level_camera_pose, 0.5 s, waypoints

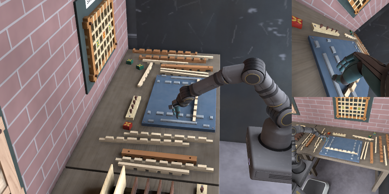R 131 1013 1412, 2 100 0, -26 0 97, 20, tips 13 23 104, 17 56 105, 3 55 105. Base. Camera 1072, -1 54 84, 100 2 0
R533753603502600500474500597020t500500500i500500500m500500500 B500500500

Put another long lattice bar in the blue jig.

R520760580500600500516500599020
